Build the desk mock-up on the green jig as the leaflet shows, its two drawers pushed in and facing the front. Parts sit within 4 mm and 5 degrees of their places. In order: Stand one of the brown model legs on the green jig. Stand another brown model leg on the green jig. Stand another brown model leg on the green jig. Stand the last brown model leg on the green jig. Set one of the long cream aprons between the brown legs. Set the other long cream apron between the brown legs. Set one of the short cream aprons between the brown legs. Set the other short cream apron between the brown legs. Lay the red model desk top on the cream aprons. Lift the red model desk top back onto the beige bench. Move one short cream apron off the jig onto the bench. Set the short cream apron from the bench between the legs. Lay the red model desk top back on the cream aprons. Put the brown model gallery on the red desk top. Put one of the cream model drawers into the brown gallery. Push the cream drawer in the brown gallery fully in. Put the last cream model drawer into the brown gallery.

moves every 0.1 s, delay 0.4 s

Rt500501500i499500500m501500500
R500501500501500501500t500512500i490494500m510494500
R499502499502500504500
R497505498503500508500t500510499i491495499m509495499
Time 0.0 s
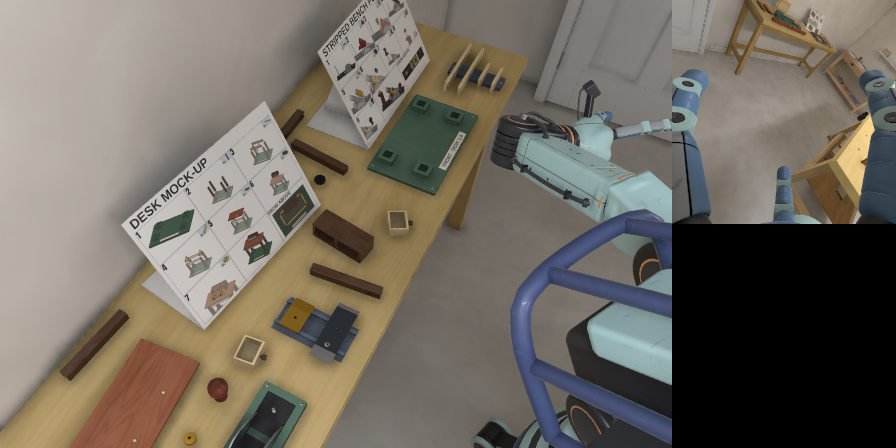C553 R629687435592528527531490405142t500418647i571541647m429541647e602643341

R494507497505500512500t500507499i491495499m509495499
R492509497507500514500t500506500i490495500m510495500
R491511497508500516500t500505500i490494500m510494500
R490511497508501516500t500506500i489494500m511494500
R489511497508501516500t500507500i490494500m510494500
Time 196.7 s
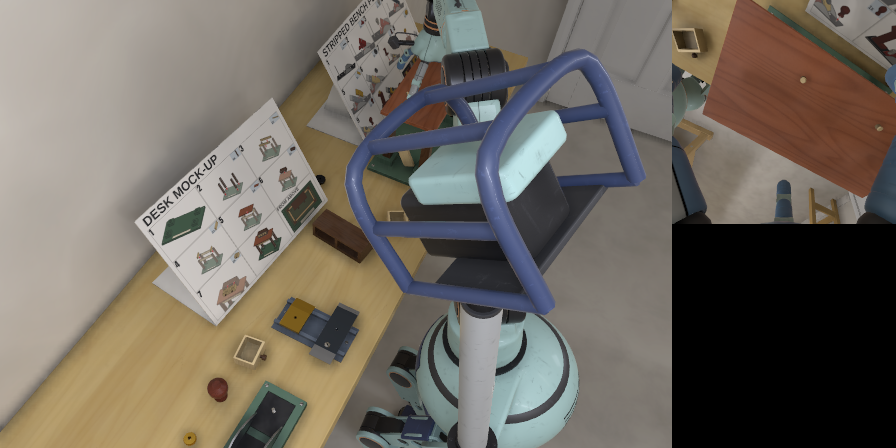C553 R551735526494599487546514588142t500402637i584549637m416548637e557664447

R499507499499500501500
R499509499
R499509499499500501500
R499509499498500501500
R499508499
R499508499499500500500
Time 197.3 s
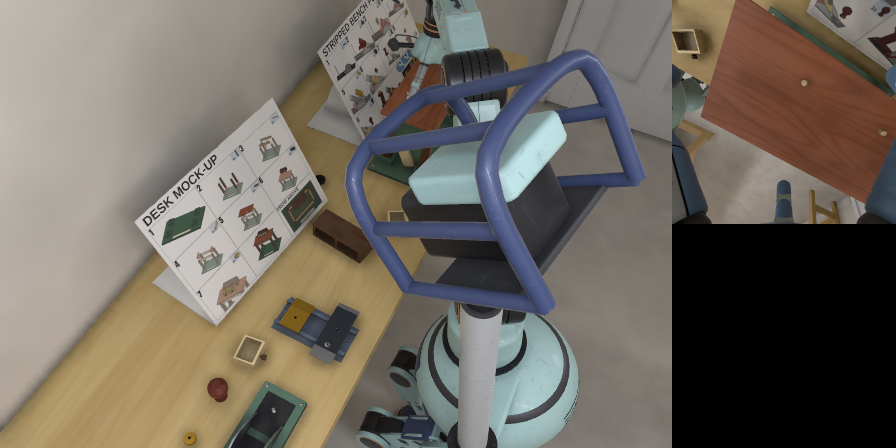C553 R550738525493599486545515588142t500402637i584549637m416548637e557665448

R499508498499500501500
hold
hold
R500500500
hold
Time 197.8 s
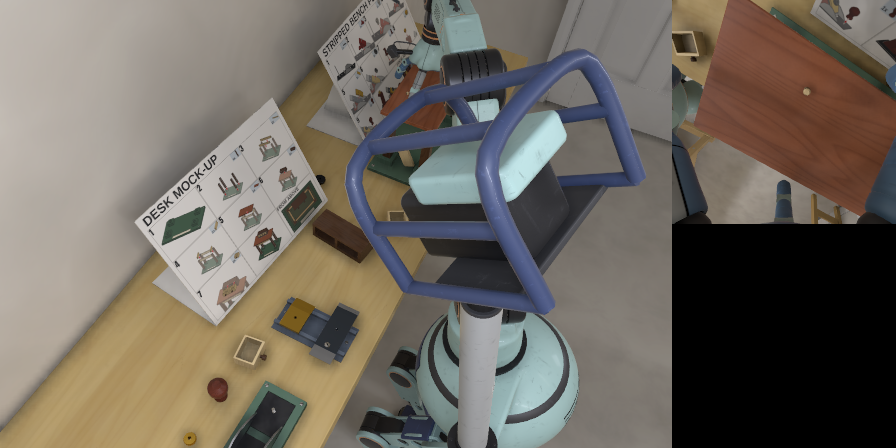C553 R550742525492598484545518587142t500402637i584549637m416548637e557666449

hold
Rt500506504i497498503m503499503
hold
Ri496498503m503498503
Rt500504503i496497504m505497504
Ri496497503m505497503
Rt500503502i496497503m505497503
Rt500504502i495497503m502499501
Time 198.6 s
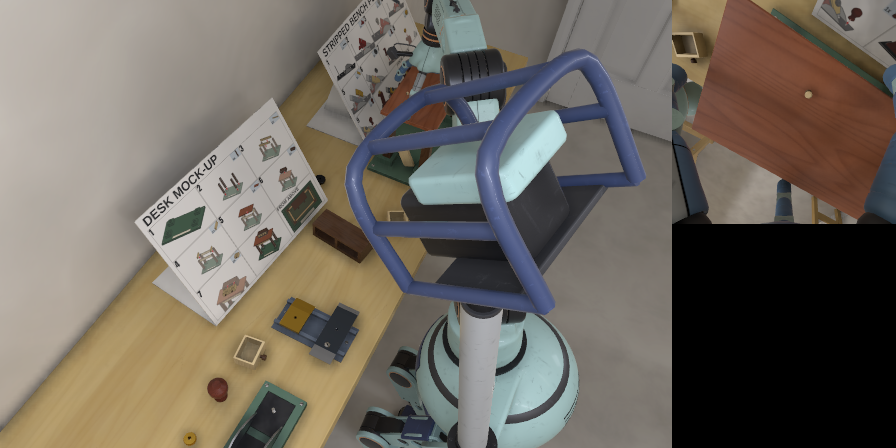C553 R550742524492598484545518587142t500407640i582547639m418548639e557666449

Ri499500500m499501500
Rt500503502
Ri500501500
Rt500502502i501501500m501500500
Rt500503502i501501500
hold
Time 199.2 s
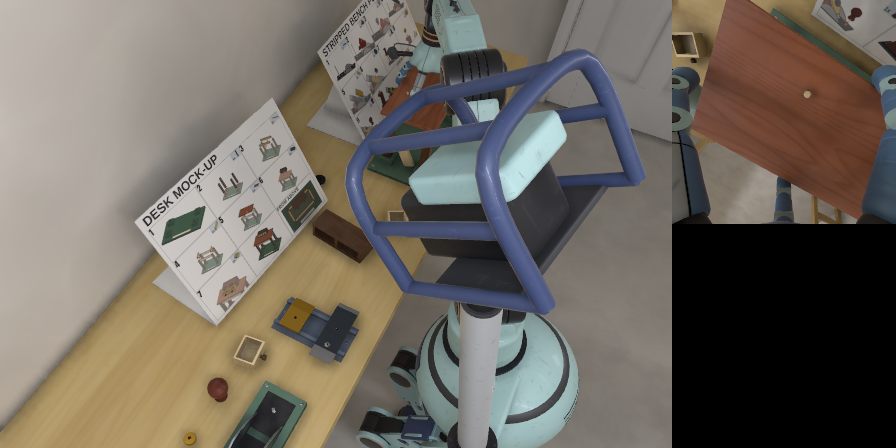C553 R550742525492598484545518587142t500414644i578545641m420546641e557666449

Rt500503501
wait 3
Rt500498498i493496503m504498502
Rt500502500i488493505m509495504
Rt500506502i485492507m512493506
Rt500506502i487493506
hold
hold
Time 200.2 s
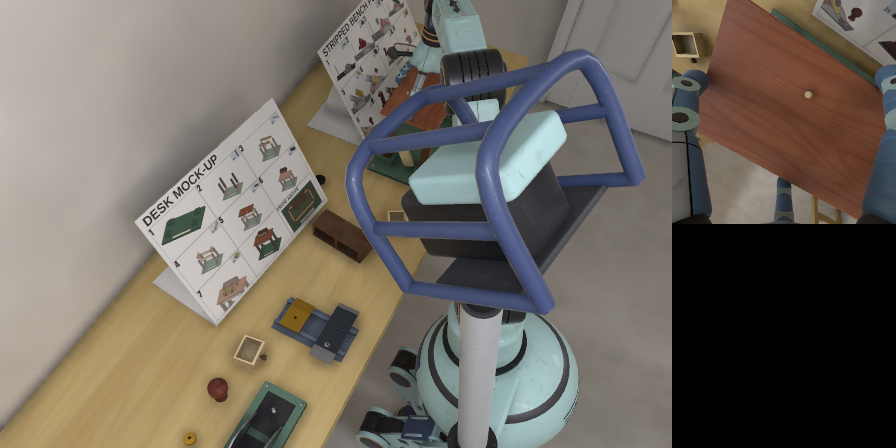C553 R550742525492598484545518587142t500418646i577544643m422544642e557666449

hold
hold
hold
hold
hold
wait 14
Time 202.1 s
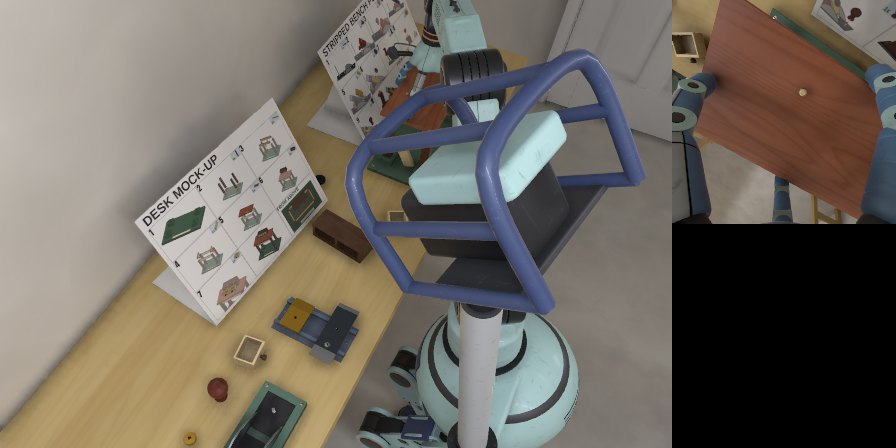C553 R550742525492598484545518587142t500424648i576540644m422541643e557666449

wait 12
R501501501
hold
R501501501
R500500501
R500500501
R501500501
R501500501m512497504
R501500502
hold
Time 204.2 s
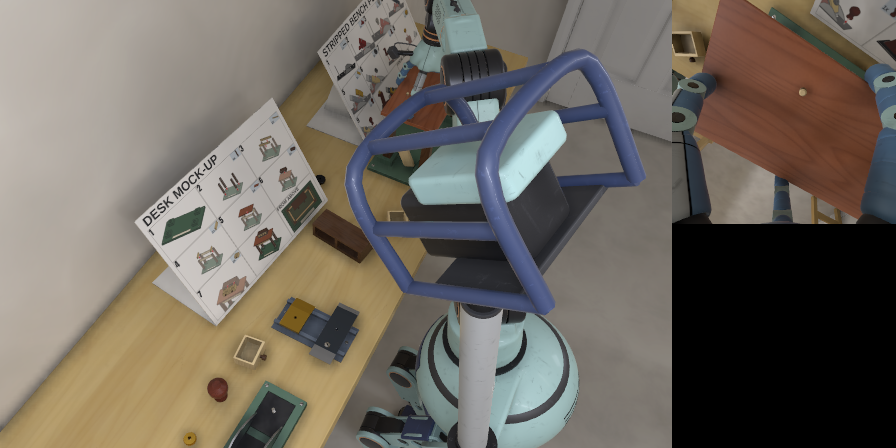C553 R550742525492598484545518587142t500424648i576540644m422541643e557666450

Rm511498504
hold
hold
hold
hold
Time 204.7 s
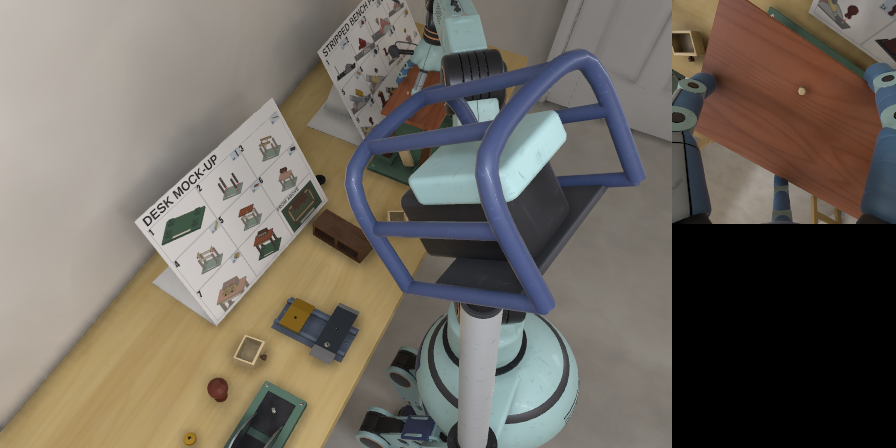C553 R550742526492598484545518587142t500424648i576539644m423540643e557667450

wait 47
R501500501t500504501i482495506m516495506
R501500502t500505501i481494506m517495506
R501500502i481494506m518495506
R501499502i481495506
Rt500501501
hold
hold
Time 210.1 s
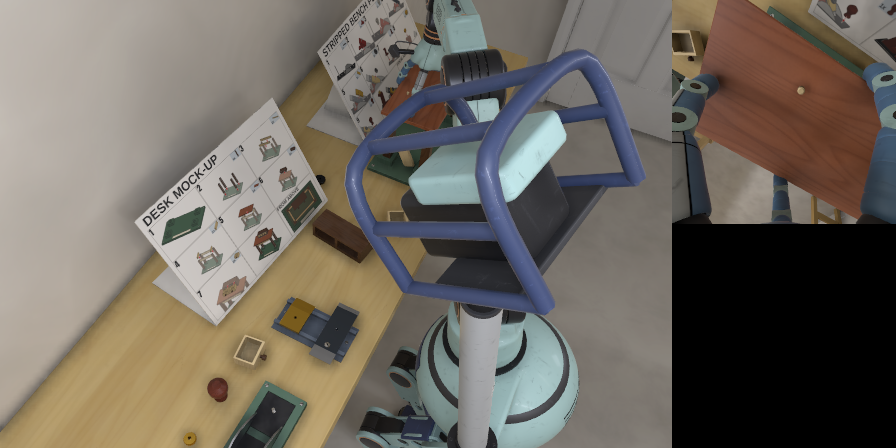C553 R551742526492598484545519587142t500428649i576537644m423538643e557667451

Rt500505501i476493507m523493507
Rt500506501i475492507m524492507
R500499500i474493507m525493507
R500498500m525494507
R500497500
R500496500i475494506
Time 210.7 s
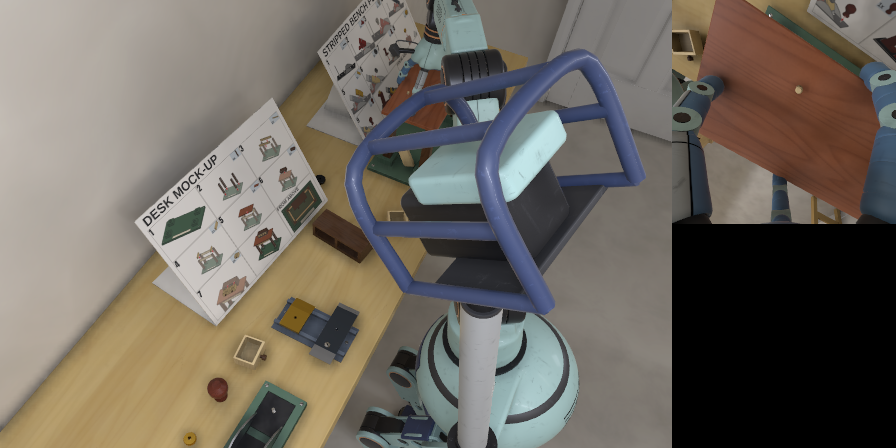C553 R551742527491598483545519587141t500433650i575534645m423536644e558668451

R500495500
R500495500
hold
R500498500
hold
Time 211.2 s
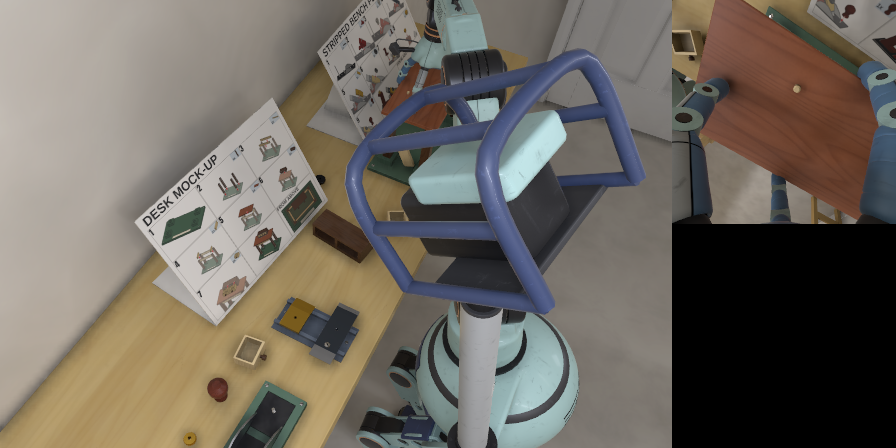C553 R551741527491598483545519587139t500435651i575534645m423536644e558668451

hold
R500494500
R499488499
R495482497
R487480494500500499500
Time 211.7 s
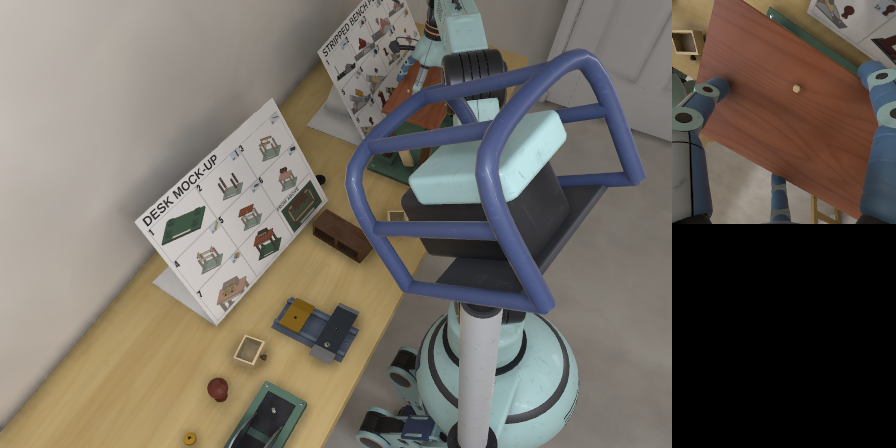C553 R551740527491598483545519587139t500435651i575534645m423536644e558668451

R474483488499499499500
R462487481
R456490476499499500500
R455490474499499500500
R456489473499499500500
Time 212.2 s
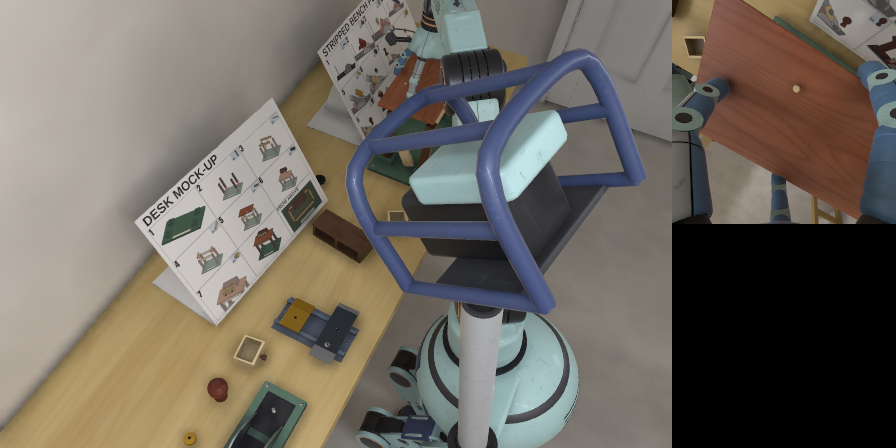C553 R543731523492598482545519587139t500435651i575534645m423536644e555665448

R457488472500498500500
R458487471
R459486470501499500500
R460485468
R462484467500499501500
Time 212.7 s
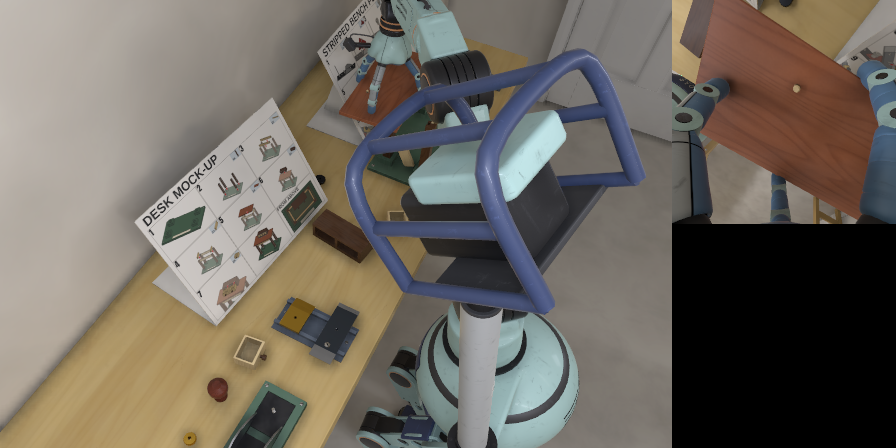C553 R521726509493598481543520588139t500435651i575534645m423536644e547659437

R462484465500498501500
R463484465
R465485464501499501500
R465485462501499502500
R466485462500499502500
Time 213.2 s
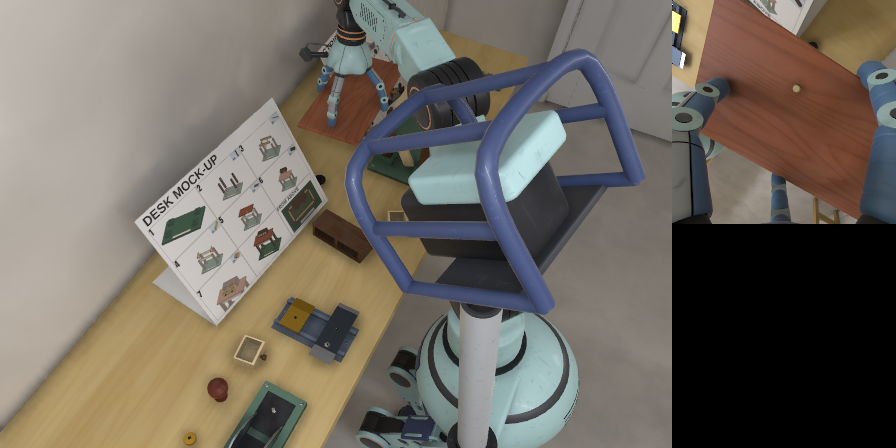C553 R499719491493598482541519589139t500435651i575534645m423536644e542654425

R466486462500499502500
R466488462501498502500
R466490460501498502500
R467491459501497502500
R469492459500497501500
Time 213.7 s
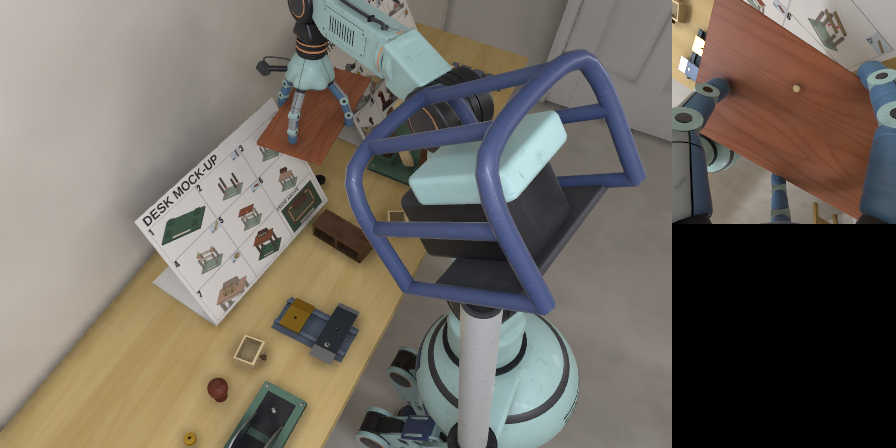C553 R480711470491598483538519590139t500435651i575533645m423536644e541650414

R470493458500496501500
R470495457500495501500
R471497455500495501500
R473499455500495500500
R474500454500496499500
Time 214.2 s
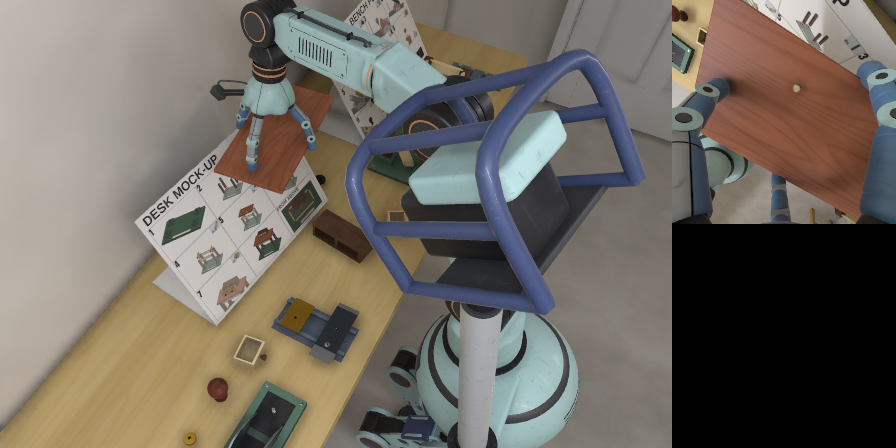C553 R463707447490598484533519593139t500435651i575533645m423536644e539649407

R475502454500497499500
R475504454500498499500
R476506453500499499500
R477509454501500498500
R477511453501501498500
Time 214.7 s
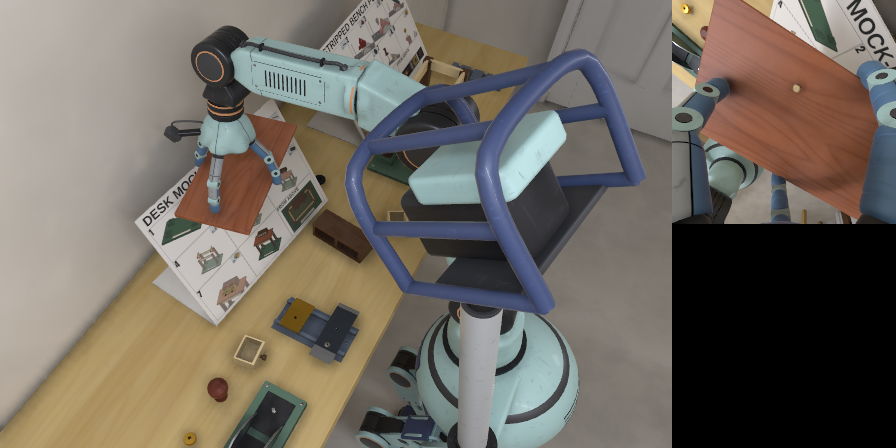C553 R447707419493598483525518595139t500435651i575533645m423536644e534650403

R478513454501501499500
R479515454501501499500
R479516454501502499500
R479518454500502499500
R480519456500502499500
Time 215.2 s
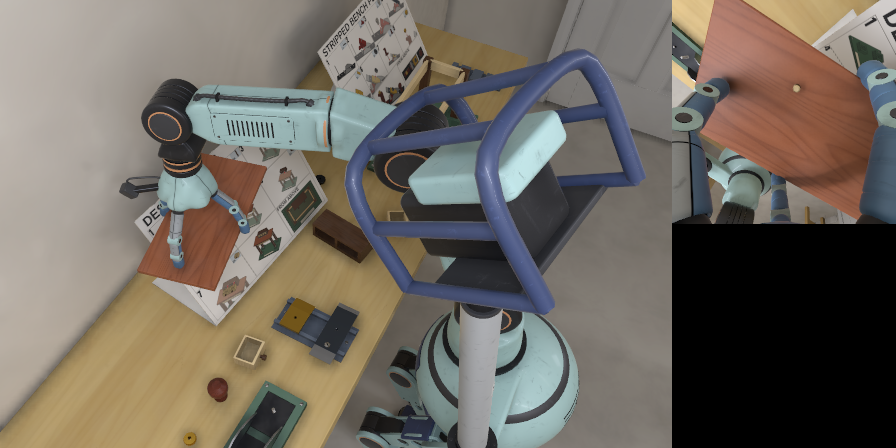C553 R436712396496599485526515595139t500435651i575533645m423536644e525654398

R481521457500503499500
R481523458500503500500
R480525460500503500500
R478528463500503501500
R477532468499503501500
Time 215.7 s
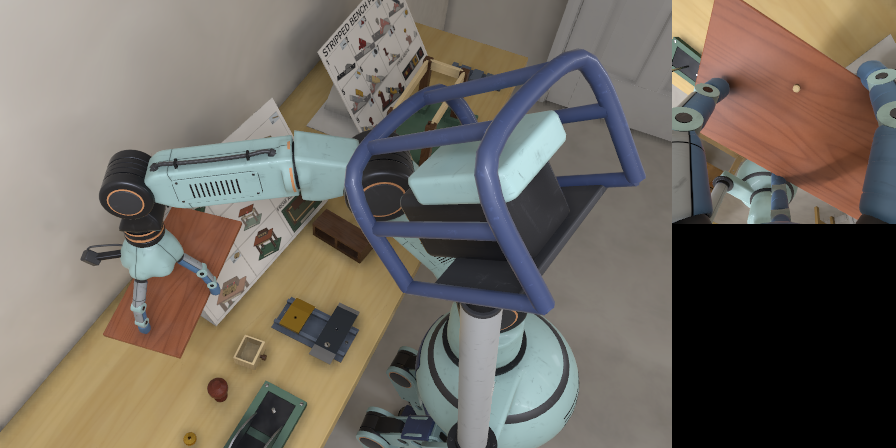C553 R425723371499599486531513594139t500435651i575533645m423536644e512661389

R475536476499503501500
R474540483499504501500
R474543490498504502500
R474545496498504502500
R475546501499504502500
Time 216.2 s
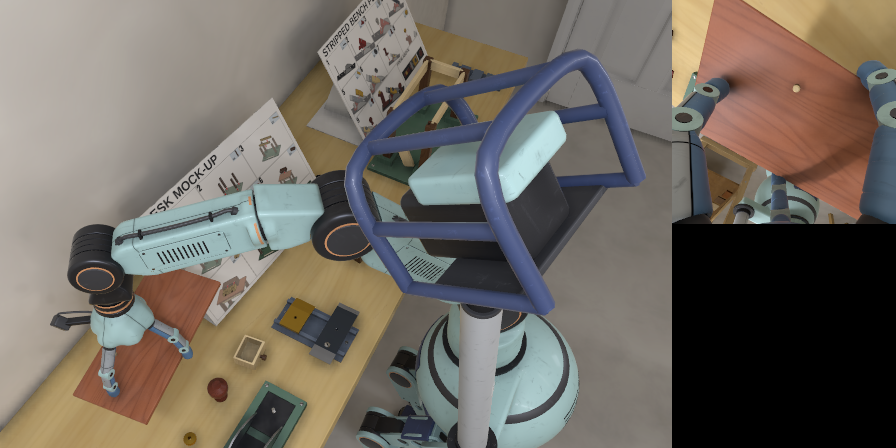C553 R413740352498599486536514592139t500435651i575533645m423536644e499674380

R477546504499504502500
R478545506499504502500
R481542507499505502500
R486531506
R492519505500502502500
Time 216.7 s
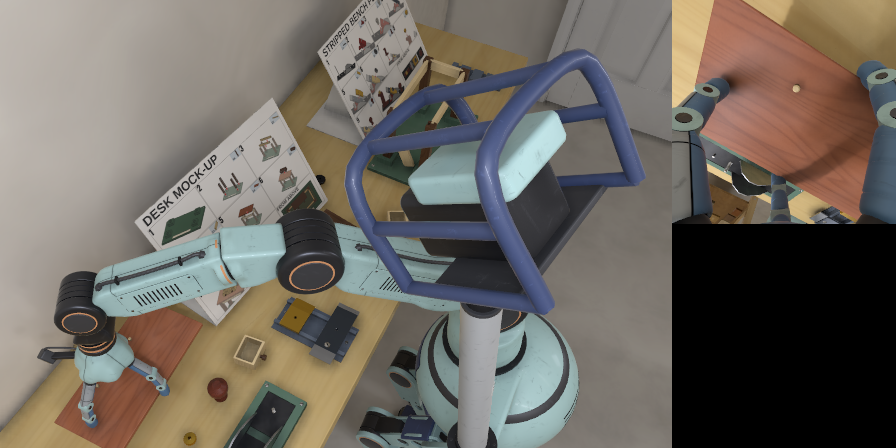C553 R399765349494598483543518589139t500435651i575533645m423536644e487692378

R497508503
hold
hold
hold
hold
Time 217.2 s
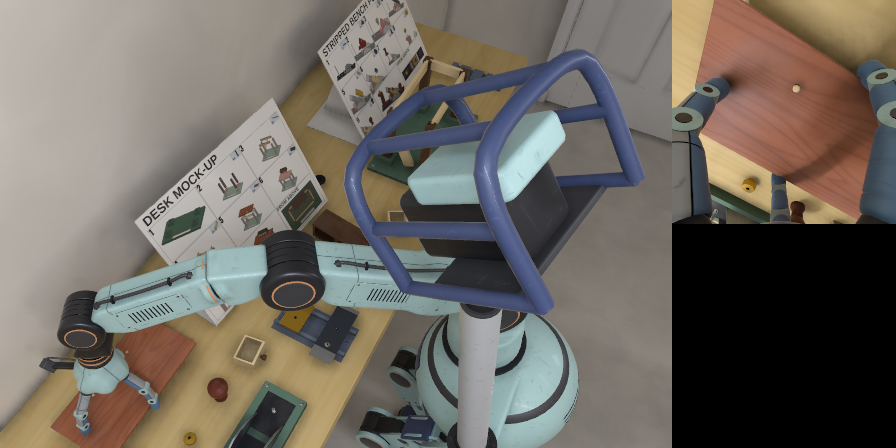C553 R392780351491598482547520586139t500435651i575533645m423536644e482702378

R501501500
R502504499
R504507499
R506509498
R505507498
R503505499t500499500i476493506m524493507
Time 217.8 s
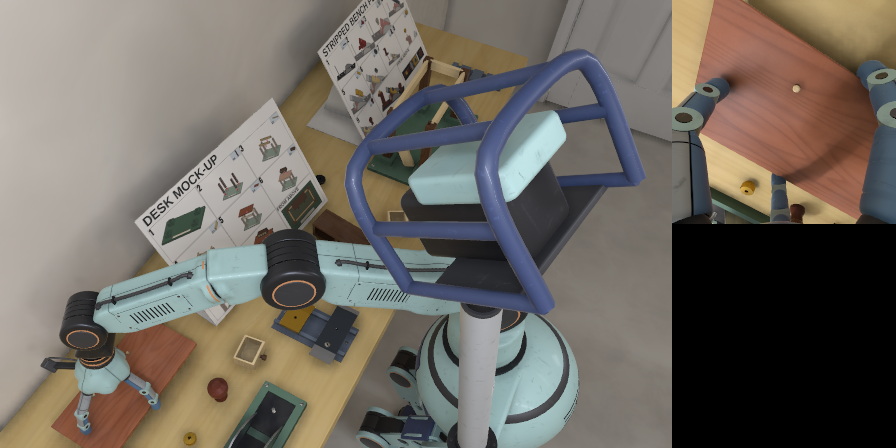C553 R392781351490598482547520586139t500435651i575533645m423536644e482702378

Rt500491498i484498504m516497505
Rt500477492i499506499m503505500
Rt500473488i509513493m494511494
Rt500478489i510513492m492512493
Rt500488493i510511492m492510493
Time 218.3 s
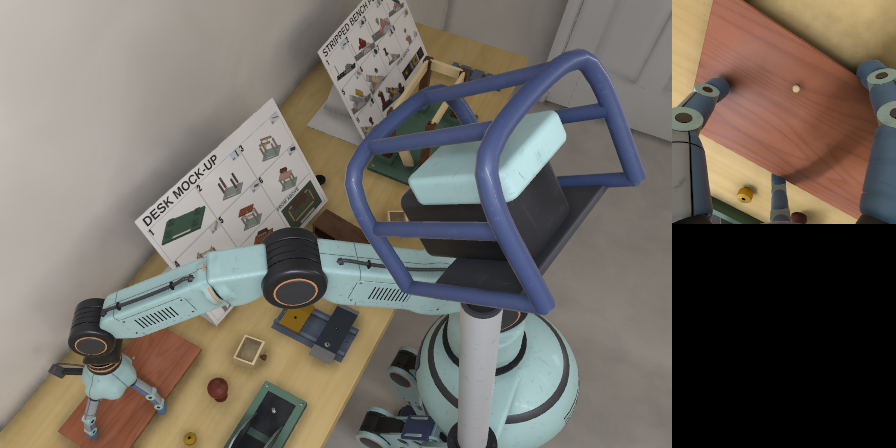C553 R394785350491598482547520586142t500429650i575533645m423536644e483701378

Ri504506496m497505497
Rt500499499i500503499m500501499
hold
Ri499499501
hold
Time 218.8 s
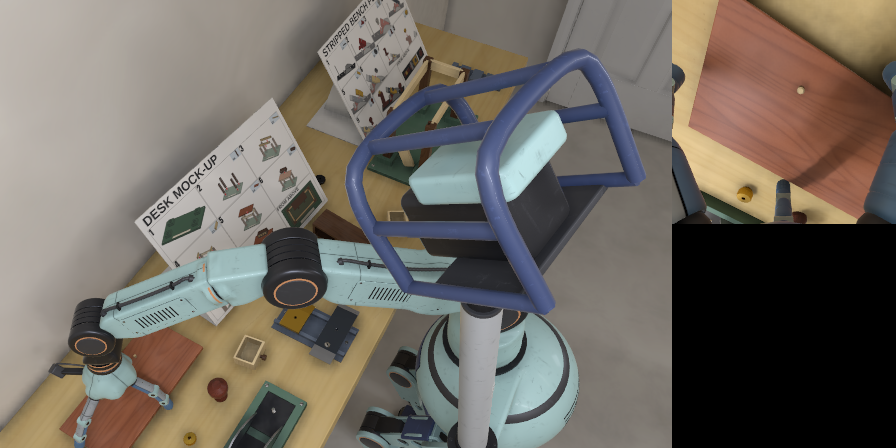C553 R394784350491598483547520586142t500402637i586549636m415549636e483701378

hold
R501496501
R501491502t500505504i493497505m503498503
R501483503t500511508i488494509m509495508
R502476503501501501500t500512507i488494508
R501471502501502504500t500511506i488493505m510494507
R499470501502502508500t500509503i488493502m512493504
R498471499503502512500i490494501m512493503
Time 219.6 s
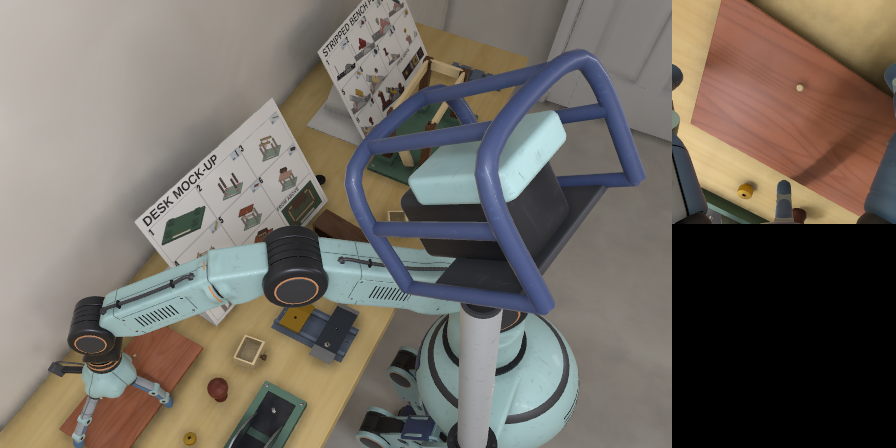C553 R395782351491598483547520586142t500406639i581547640m417548638e483698379

R499471497503503515500t500505500i490494500m510494501
R500470497502504517500t500504500i490494500m511494500
R501470498502503517500t500507500i490494500m510494500
R502469500502503517500t500510500i490494500m510494500
R503470501501503517500t500510500i490494500m510494500
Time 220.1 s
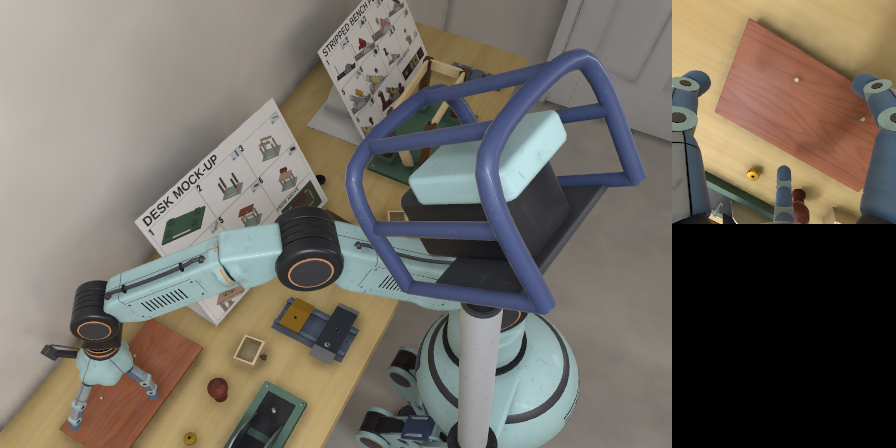C553 R394766352476596486547524585135t500421647i563536647m435538647e493682379

R505471502499501516500t500509500i490494500m510494500
R505473502498500515500t500509500i490494500m510494500
R504479502498500511500t500509500i490494500m510494500
R503488501499500506500t500510500i490494500m510494500
R501495501499500503500t500510500i490494500m510494500
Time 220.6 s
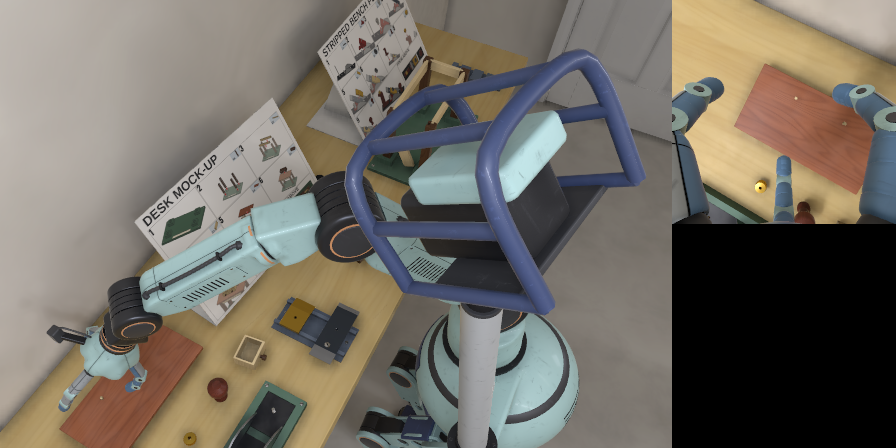C553 R394749352446583491542537583103t500434647i547527647m450529647e508665381

Rt500510500i489494500m511494500
R500500500t500511500i490494500m511494500
Rt500512500i495497500m510495500
Rt500512500i496498500m505497500
Rt500512500m503498500
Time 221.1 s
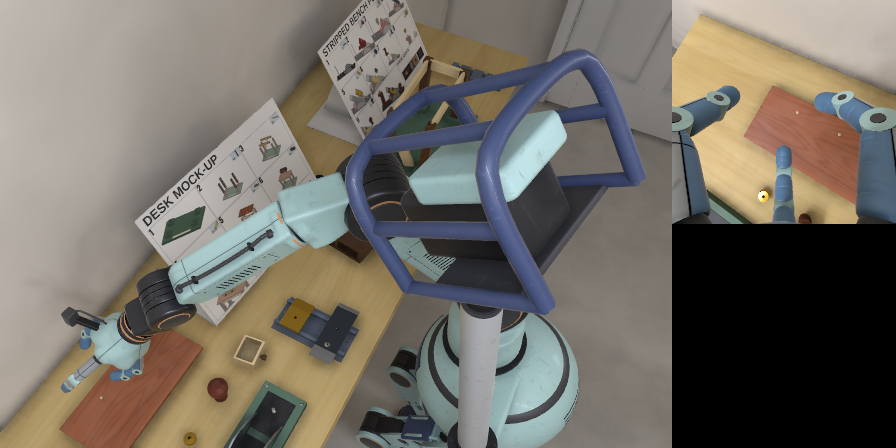C553 R396741352434574488536545582070t500449647i532519647m465520647e513660383

Rt500501499i497499499m503498499
Rt500505498i492495497m509495497
Rt500505500i500499500m501500500
Rt500507499i494496498m506497498 B499497500
Rt500512497i488493495m512493495 B497491500
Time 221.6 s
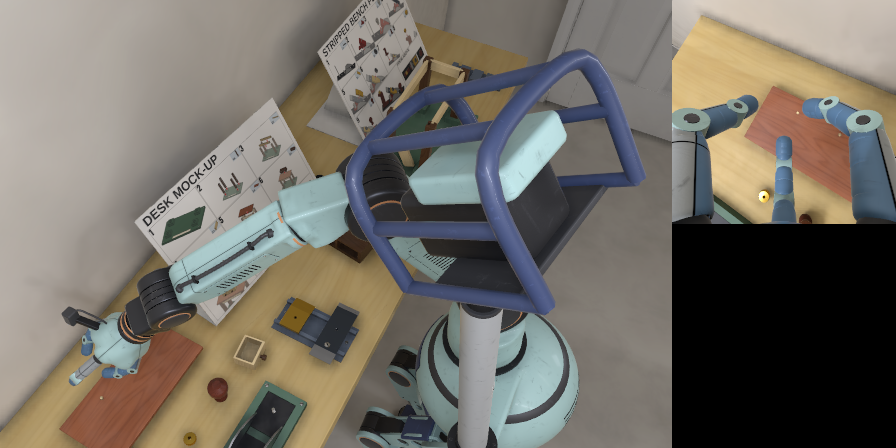C553 R396741352434574488536545582044t500467647i524514647m475514647e513661383

Rt500501501i503502501m496502501 B495485499
B493480499
B492475499
B491471499
B490468499
